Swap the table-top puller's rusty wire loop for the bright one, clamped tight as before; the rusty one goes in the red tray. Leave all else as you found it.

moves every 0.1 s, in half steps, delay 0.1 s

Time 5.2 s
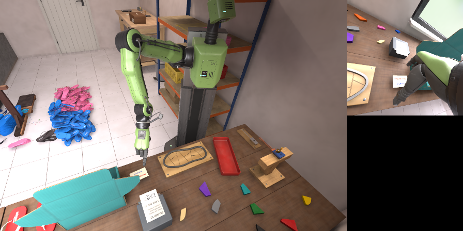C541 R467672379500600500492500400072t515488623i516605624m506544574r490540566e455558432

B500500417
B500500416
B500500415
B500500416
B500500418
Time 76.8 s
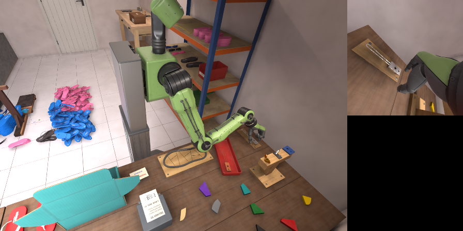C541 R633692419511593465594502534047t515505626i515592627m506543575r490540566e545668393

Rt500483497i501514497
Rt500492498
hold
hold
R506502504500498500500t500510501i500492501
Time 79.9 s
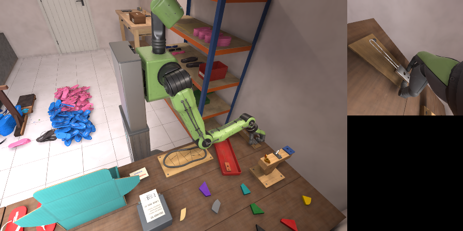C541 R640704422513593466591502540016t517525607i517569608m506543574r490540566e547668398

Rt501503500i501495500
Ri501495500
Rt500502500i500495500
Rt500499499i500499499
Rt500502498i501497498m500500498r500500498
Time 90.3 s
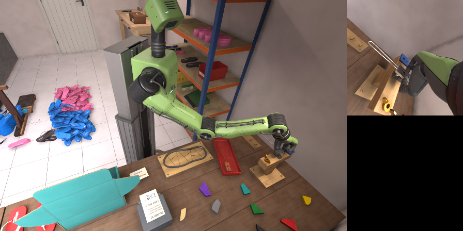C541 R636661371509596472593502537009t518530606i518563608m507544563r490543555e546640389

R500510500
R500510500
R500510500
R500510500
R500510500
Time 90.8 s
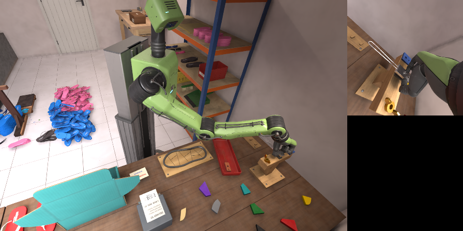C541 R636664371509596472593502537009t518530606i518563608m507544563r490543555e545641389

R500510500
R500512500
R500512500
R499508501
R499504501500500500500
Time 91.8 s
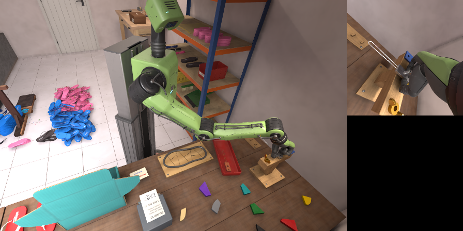C541 R636667371509596472593503537009t518530606i518563608m507544563r490543555e544642389

Rt500501500i500499500
Rt500498500i500501500
Rt500497500i500502500
Rt500495501i500503499
Rt499492500i499508499m500499503r500499503
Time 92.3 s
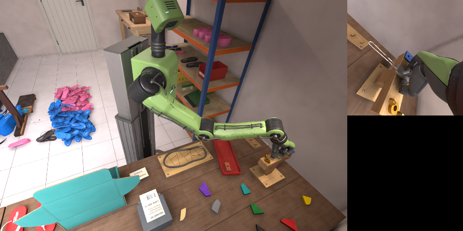C541 R636667371509596472593503537014t518527607i518566608m507544563r490543555e544642389

Rt498491500i498510499m500500506r500499505
Ri499508500m500499507r500499505
Rm500500506r500499505
Ri500501500m500500505r500499505
R500490500r500499504
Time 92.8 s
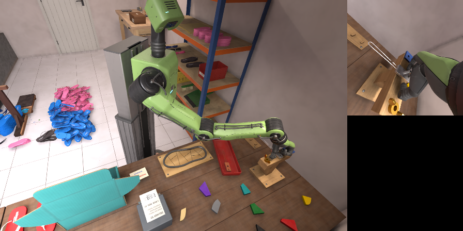C541 R636667371509596472593503537027t516518607i516576608m507544572r490542563e544642389

R499476501500498500500m500500502r500499503
R504464504r500499502
R513462507497496500500m500500501
R524470512497494500500
R537484519
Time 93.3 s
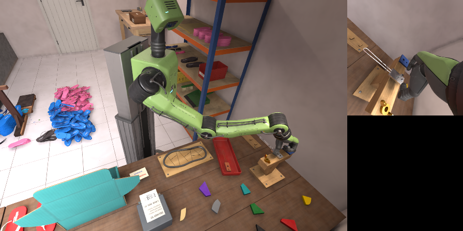C541 R639659373510595471592503540027t516518607i516576607m506544574r490540566e548637389

R549494524499496499500
R553498528499496499500
R547502525499496499500
R537504522499496499500
R527514515499498499500
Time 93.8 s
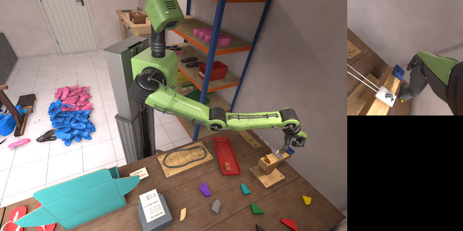C541 R652659379511595470590503543027t516518607i516576607m506544574r490540566e555622389

R519528509499498499500
R510538507499498499500
R504540504499498499500
R500532500499498499500
R499516499
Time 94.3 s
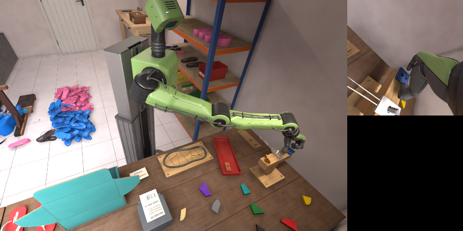C541 R654667380512594469590503544027t516518607i516576607m506544574r490540566e556619389

R500504500
hold
hold
R500500500t501505500i500496500
Ri500495500
hold
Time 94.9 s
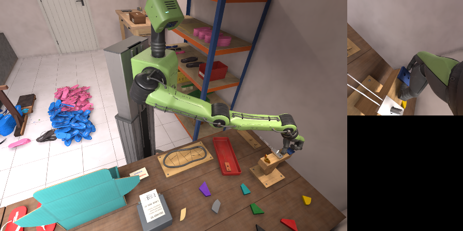C541 R654668380512594469589503545024t516520607i516574608m506544574r490540566e556619389

Ri501495500
Rt500499499i500498499
Rt500502499i501496498m500500497r500500498
Rt500506498i501494497r500500497
Rm500500497
Rt501508498i501492498m500500497r500500497
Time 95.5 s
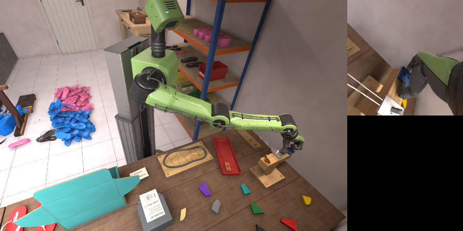C541 R654668380512594469589503545021t516522606i517571607m507544572r490540564e556619389

Rm500500497r500500497
R500498500m500500497
R500488500m500500497r500500497
R500474500
R497454500t500507498m500500497r500501497
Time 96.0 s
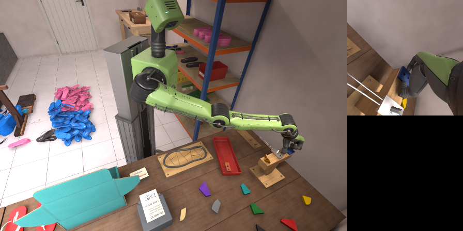C541 R654666380512594469589503545020t517522606i517571608m507544567r490540560e556619389

R496444499
R490450496m500500497r500501498
R483462492
R471478487500500500500
R461486483m500501499r500501499
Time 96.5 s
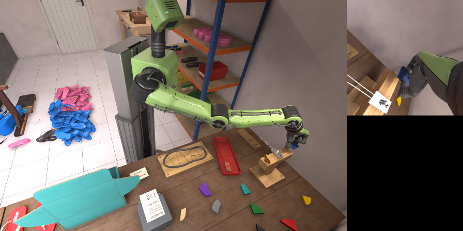C541 R651655379513594469589503545020t517522606i517571608m507544564r490542557e554623390

R454494479
R451498479500502500500
R454502479501504501500
R460506481
R471514487500502500500
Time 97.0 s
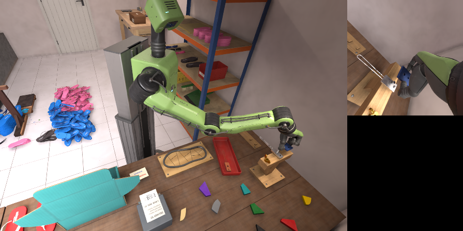C541 R639654373512594469590502543021t517522606i517571608m507545563r490542556e548636390

R486520492500502500500
R496514496
R499506499
hold
hold
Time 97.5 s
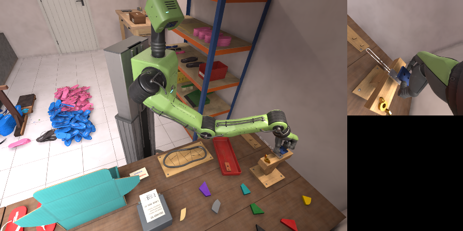C541 R636657372512594469590503543021t517522606i517571608m507545563r490542556e546639390

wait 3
R501500499
R501500499499500501500
R501502499
R500506500
R499508501
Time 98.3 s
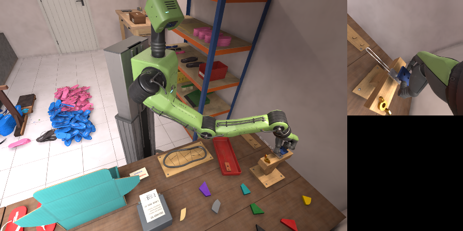C541 R637658372511594469590503543021t517522606i517571608m507545563r490542556e546639390

R499510501
R500510500
R500510500
R500508500
R500508500
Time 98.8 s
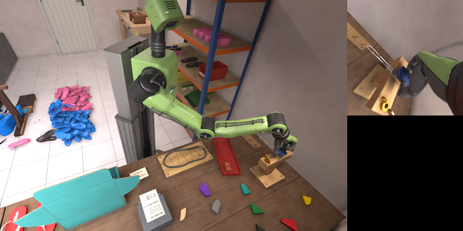C541 R636660372511594469590503543021t517522606i517571608m507545563r490542556e546640390

R500510500
R499510501
R499510501
R500510500
R500508500
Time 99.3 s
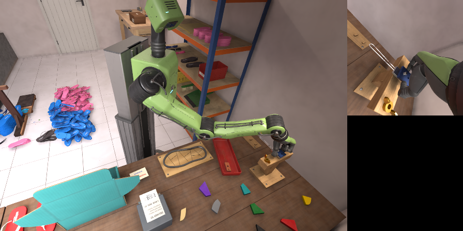C541 R636663372511594469590503543021t517522606i517571608m507545563r490542556e545641390

R500504500
hold
hold
R500500500t499505499i501493498
Rt500502499i501498499
Rt500499500i500501500
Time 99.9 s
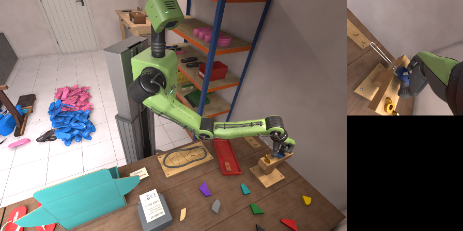C541 R636664372511594469590503543021t517522607i517571608m507545563r490542556e545642390

Rt500498500i500502500
Rt499496500i499503500
hold
Rt500499500m500500501
Rm500499505r500498505
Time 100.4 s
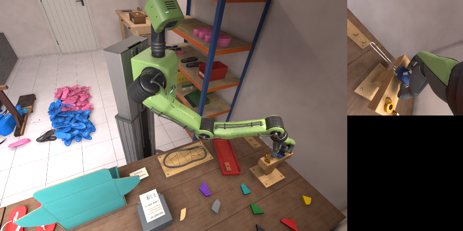C541 R636664372511594469590503543026t517518607i516574608m507545563r490542556e545642390

R499498501t500501500m500498507r500497506
R499484501t499500500m500498508r500498508
R499468501503502500500m500500506
R496462499504506498500m500501504r500501504
R489468495503506497500
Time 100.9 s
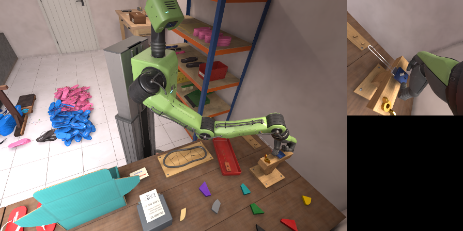C541 R636659372511595470591502541025t516519607i516574608m507543573r490540565e546640390

R478484491503506497500
R473498491503506500500m500500501
R479504494
hold
R499500499500500500500
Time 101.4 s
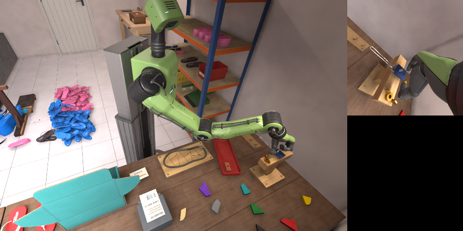C541 R631657370511595471593501537025t516519607i516574608m507544574r490541566e543643390

R500500500
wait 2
R483500492500502500500t501504500i501496500
R464500483500506500500t501505500i501495500
R454502476500508500500i501495500
R453504475500508500500i500496500
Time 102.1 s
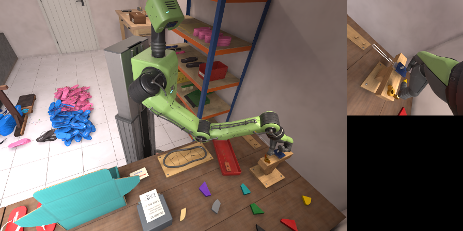C541 R626657368510595471594500535020t517522607i517571608m507544574r490541566e540648389

R464512480500508500500
R478522488t500502500
R490530493t500499499i500499499
R497534497t500502499i501496499m500500498r500500499
R499534499500502500500t500500499i500499500m499500500r500499500
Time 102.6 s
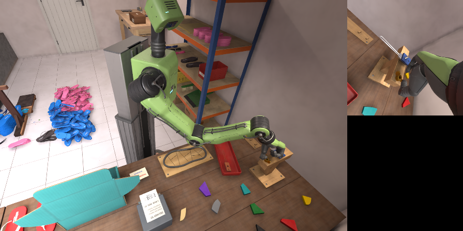C541 R619662364509595470595500531016t517524606i517567607m507544574r490541566e535653389

R500530500t500503499i500497499m500500499r500500499
R500520500t500501501i499502501m500500501r500500501
hold
hold
hold
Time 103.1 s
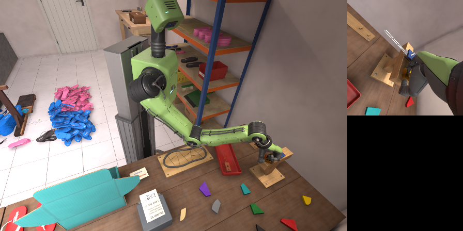C541 R619667364509595470595500530014t517526607i517567608m506544574r490541566e533655390

Ri500501500
Ri500501500
Rt501504500i501496500
Rt501505500
Ri500495500
Ri500495500
Rt500502500i500495500
Rt500499500i500499500
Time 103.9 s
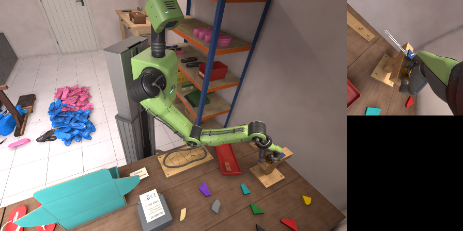C541 R619667364509595470595500530007t518531607i518562608m506544574r490541566e533655390

Rt500500498i501498498r500500499
R500502500t500504497i501496497m500500497r500500497
Rt500507496i501494496
Rt500505498i500496498m500500497r500500497
R500498500t501505499i501493498m500500497r500500497
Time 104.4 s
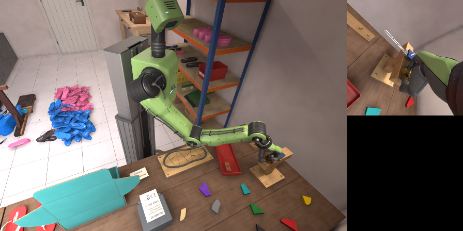C541 R619668364509595470595500530005t518532605i518561607m506544571r490541563e533655390

R500486500m500500497
R500472500m500500497r500500497
R504454501500498500500t500505498m500500497r500500497
R507444504
R517448511500494500500m500500497r500501497
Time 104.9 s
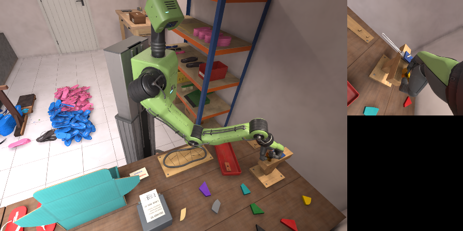C541 R620660364509595470595500531005t518532606i518560608m506544567r490541559e537651389

R530462520500492500500
R546480530500490500500
R556492534500490500500m500501498r500501499
R550500531500492500500
R539504526500494500500t500506497i502492496r500501499
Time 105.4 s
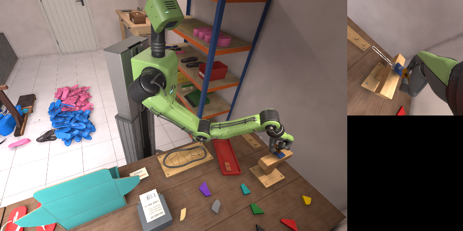C541 R630654370511595471593501538005t518532606i518560608m506544564r490542556e545642390

R525514518
R513520510501498499500
R506514505
hold
R500500500
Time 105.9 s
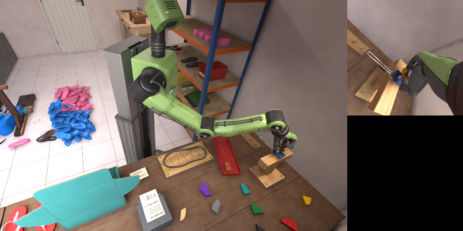C541 R635657374512595472592500540005t518532606i519560608m506545563r490543556e546640391

hold
hold
R500500500
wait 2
R500500500498500496500
R501502499500502489500
R500504500500502489500
R500506500
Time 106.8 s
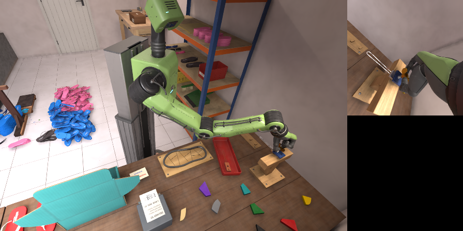C541 R636657374516594471592496539005t518532606i519560608m506545563r490543556e544643392

R500508500
R500510500
R500512500501500501500
R500514500
R501510499
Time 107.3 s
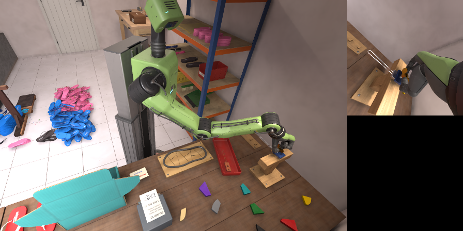C541 R636660374517594471592495539005t518532606i519560608m506545563r490543556e543644392

R501504499500500500500
R501502499
Rt500506498i501491495
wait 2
Rt500503499i500496498
Rt500500499i501500500
Rt500498500i500502500
Rt500497500i500503500
Rt500496501i500504500
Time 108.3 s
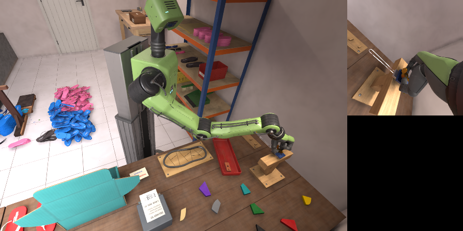C541 R636661374517594471592495539007t519531606i519562608m506545563r490543556e543644392

Rt499492500i499508500m500499503r500499503
Rt497486502i498515500m500500506r500499505
Rt496484509i497521511m500500506r500499505
Rt498483516i498519517m500500506r500499506
Rt500486515m500499505r500499505
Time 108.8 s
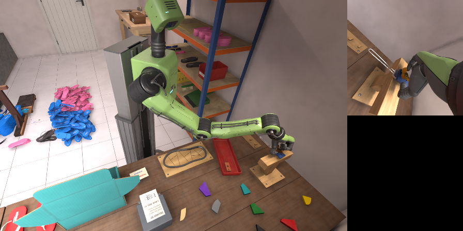C541 R636661373517594471592495539034t516514612i516582615m506544569r490542560e543644392

Rt502490509i499504506m500499504r500499504
Rt500496503i499502502m500500503
Rr500500501
Ri500501500r500500501
hold
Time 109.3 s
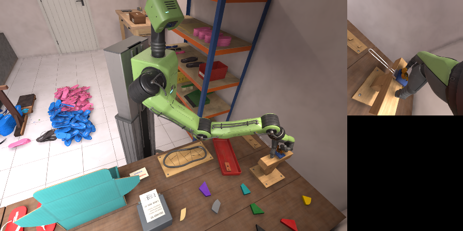C541 R636661373517594471592495539050t516503625i515591626m506544574r490540565e543644392

hold
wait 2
R500496500
R500490500501500501500
R500482500500500503500
R500480500
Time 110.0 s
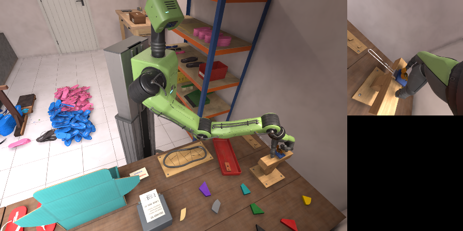C541 R636659373516595472592496539050t515503625i515591625m506544574r490540566e544643392

R500482500
R499482501500500503500
R497482500
R496484496
R491488492500502503500
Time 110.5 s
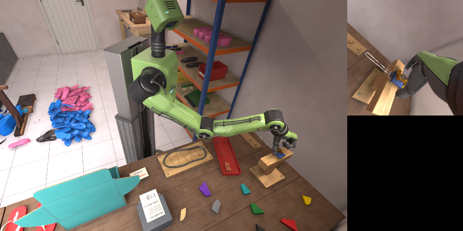C541 R635655373515595472592497539050t515503625i515591625m506544574r490540566e545641391

R487492490
R487494490500502503500
R486496489500504503500
R486496489
R486498489
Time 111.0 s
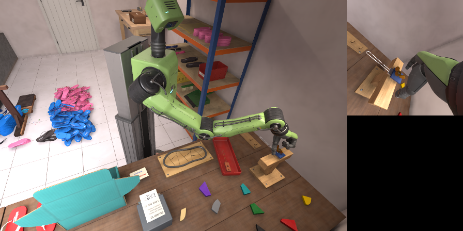C541 R632653371512595472593499537050t515503625i515591625m506544574r490540566e545642390

R487498490500502503500
R488498489500504503500
R490496490
hold
R497498497
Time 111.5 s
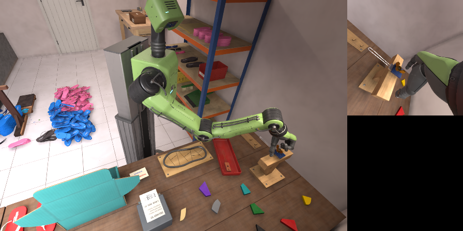C541 R629652368510595471594500535050t515503625i515591625m506544574r490540566e544643389

hold
hold
hold
R500510500
R499518499500502500500
R487516493500504500500
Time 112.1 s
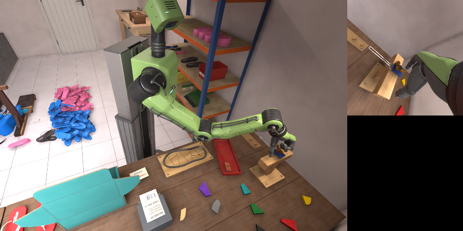C541 R628654368510595471594501535050t515503625i515591625m506544574r490540566e543644389

R474506487500504500500
R466500490
R465500500
R468500514500496500500
R475500523501492501500i500496501
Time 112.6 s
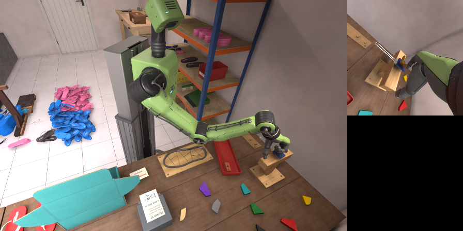C541 R621654367510595471594500534051t515503625i514594625m506544574r490540566e539649390

R490498531500488508500
R505496535500484514500i502496501
R521496533500484514500
R531496529500488511500
R536498517500494503500
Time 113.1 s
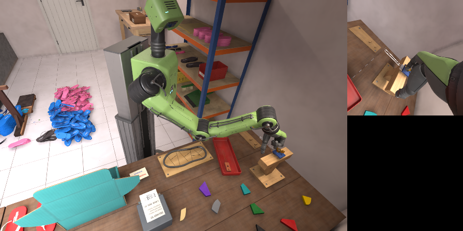C541 R622654375504596473589509544048t515503625i515587626m506544574r490540566e543644392

R536502506500502494500i501503499
R529504492501508487500i500506499
R522506480501512484500i499507499
R512504470500512489500i498508499
R499502463500512494500i498506499
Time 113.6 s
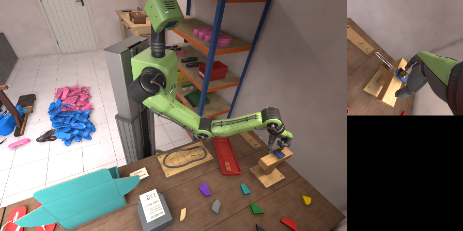C541 R629655372511595472592501539050t516503625i517591625m506544574r490540566e544643391

R486500462499512499500
R475502468500508500500i498500500
R467502480500506500500
R462500491i499495501
R465500505500498500500i499494501
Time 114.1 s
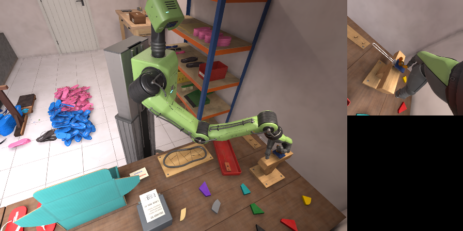C541 R623655366510595471595500532053t515503625i514597624m506544574r490540566e540648389

R472500521500494503500i500493501
R485500530502488507500i501493501
R500498535500484511500i502493501
R515496533500484514500i502495501
R526496530500486514500
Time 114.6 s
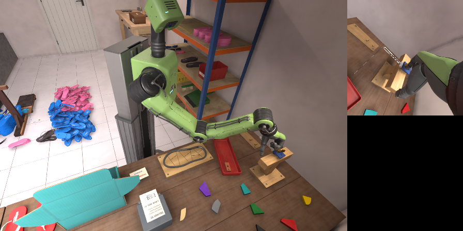C541 R620654373506596473591506542048t516503625i514587626m506544574r490540566e541646392

R536498520500492506500i502501501
R537502510500498497500i501503500
R532504498501506487500i501506500
R525506485501510482500i500508499
R515504473500512486500i499509499
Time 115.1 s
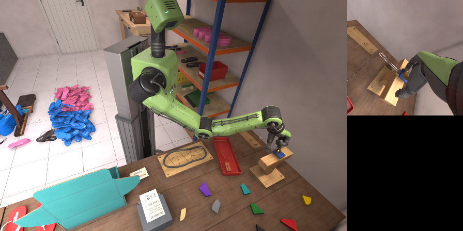C541 R629655374510596473591502541048t516503625i517587626m506544574r490540566e544643392

R505502463500512494500i499507499
R492502462500512500500i498504499
R479502467500510500500
R468502475500506500500
R461500486500504500500i499497500
